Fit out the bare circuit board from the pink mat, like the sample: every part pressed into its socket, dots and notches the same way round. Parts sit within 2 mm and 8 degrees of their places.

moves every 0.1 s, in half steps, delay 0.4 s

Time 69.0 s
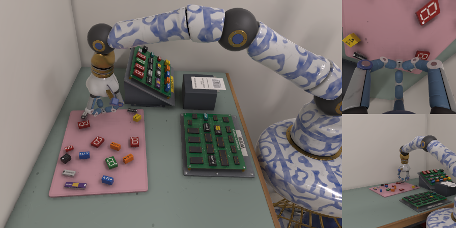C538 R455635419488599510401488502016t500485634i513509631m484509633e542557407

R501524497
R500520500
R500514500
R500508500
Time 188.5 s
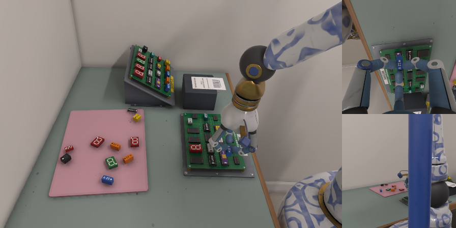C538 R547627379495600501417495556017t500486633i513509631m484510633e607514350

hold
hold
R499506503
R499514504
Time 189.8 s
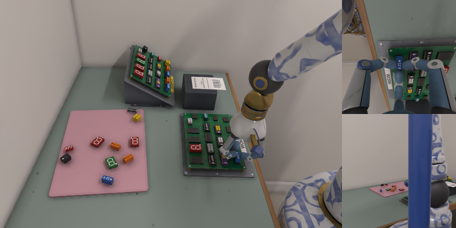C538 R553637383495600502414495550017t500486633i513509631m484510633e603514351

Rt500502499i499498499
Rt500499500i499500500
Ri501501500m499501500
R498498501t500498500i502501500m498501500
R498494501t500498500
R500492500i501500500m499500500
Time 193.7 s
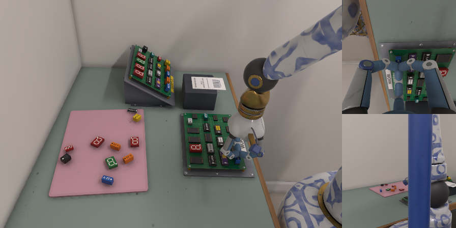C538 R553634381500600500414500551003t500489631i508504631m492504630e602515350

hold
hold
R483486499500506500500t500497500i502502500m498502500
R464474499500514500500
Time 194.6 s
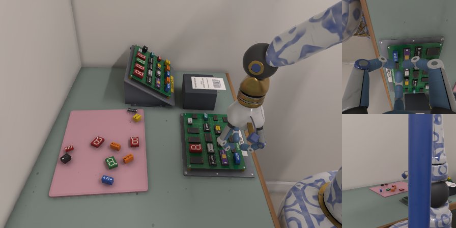C538 R549626381500600500416500555019t500482633i515509632m485509633e607514350

R384502498501536502500
R384508500501536502500
R386514499501536502500
R386522499501536502500
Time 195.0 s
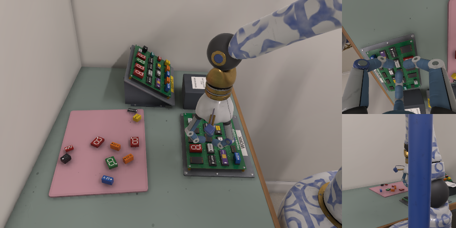C538 R528623381501600500431501572020t500482633i516509632m484509633e590518347

R391528500501536504500
R406538501501532504500
R424544499501528502500
R452544501501522502500
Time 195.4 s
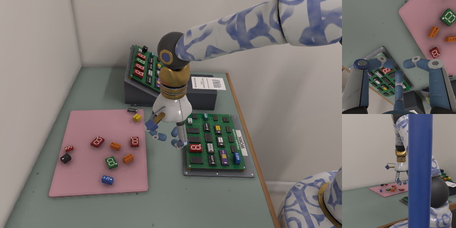C538 R504624380502600500452501588021t500482633i516509632m484509633e569529345

R475538502501516504500
R492520502
R498506501
hold
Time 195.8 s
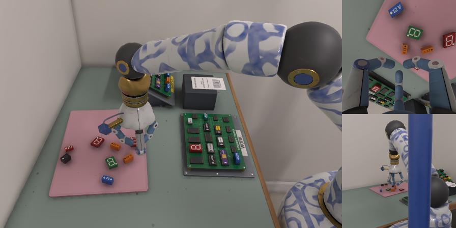C538 R484632379502600500474501597021t500482633i516509632m484509633e553544346

R500500500
R500502500
R499510498
R499520496
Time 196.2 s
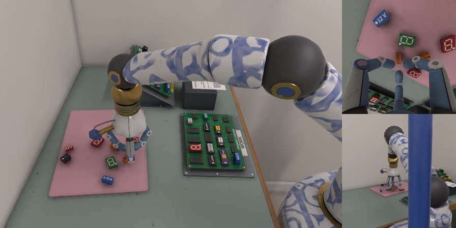C538 R480637380500600500481500598021t500482633i516509632m484509633e550548346

R499520498498500501500
R500516500
hold
hold
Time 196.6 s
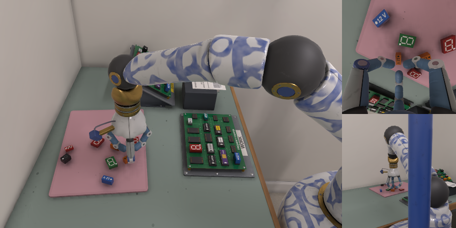C538 R480638379500600500481500598021t500482633i516509632m484509633e550548346

hold
hold
R500500500
Rt500502502i499499501
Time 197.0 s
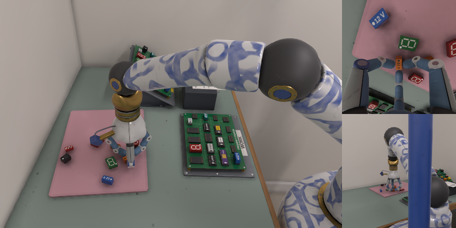C538 R480642379500600499481501598021t500482633i516509632m484509633e549549346

Ri497498498
Rt500503500
Rt500504498i497498498
Rt500504498i497498498
Rt500504498
Rt500504498
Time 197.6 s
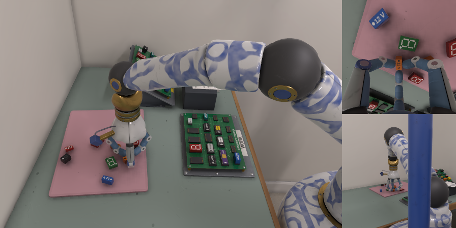C538 R480642379500600499481500598018t500483634i514508632m484509633e549549346

Rt500504498
hold
hold
R500494500
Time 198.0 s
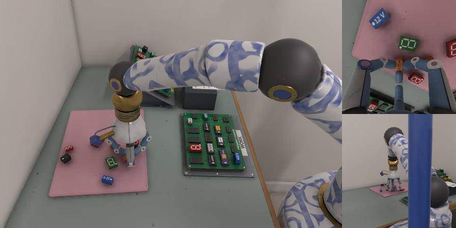C538 R480642379500600499481500598016t500485633i513509631m484509633e549549346

R500486500
R500468500
R500456500
R500468500
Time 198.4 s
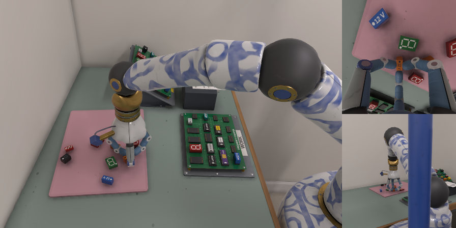C538 R480642379500600499481501598016t500486634i513509631m484509633e549549346

R500488500
R500498500
hold
R503496501
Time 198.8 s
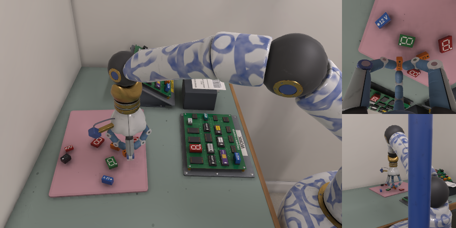C538 R480635379499600500481500598016t500486634i513509631m484509633e550547346

R513484502500494500500
R528468503502486499500
R556462509502476499500
R580466514502470499500
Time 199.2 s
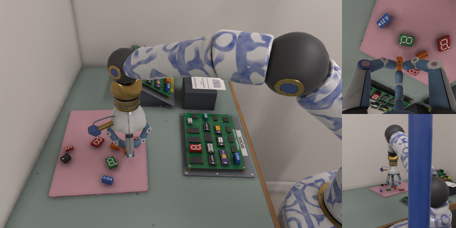C538 R480634379500600499481500598016t500486634i513509631m484509633e551547346

R600474518501466502500
R611480519501462502500
R616488519502462499500
R616492519502462499500
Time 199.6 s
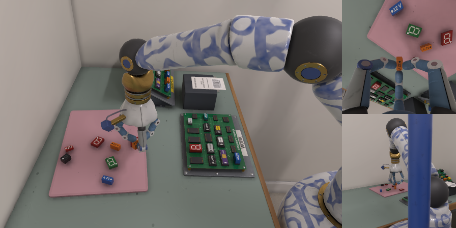C538 R488628381499600501469499595016t500486634i513509631m484509633e556540346

R616498521502462499500
R616502521500462500500
R616508521500462500500
R614514520503462501500
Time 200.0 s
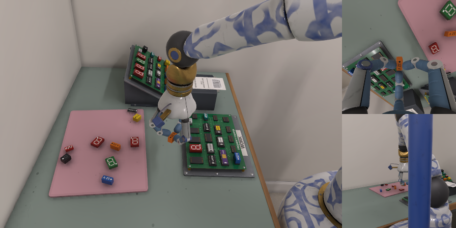C538 R512624385497600501444497583016t500486634i513509631m484509633e574526347

R602520517502466499500
R585526515500470500500
R556528511500478500500
R534528508500486500500
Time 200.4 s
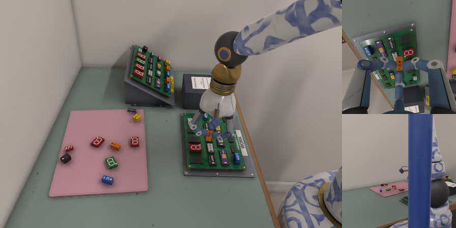C538 R536625390495600501424495564016t500486634i513509631m484509633e593517350

R514518504499492498500
hold
R500500500
hold
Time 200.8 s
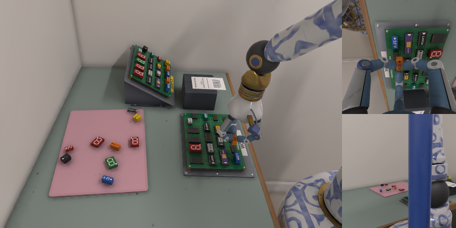C538 R552630392494600501413494548016t500486634i513509631m484509633e604514352

hold
R500508500502500499500
R500516500503500501500
R500518500
R500516500
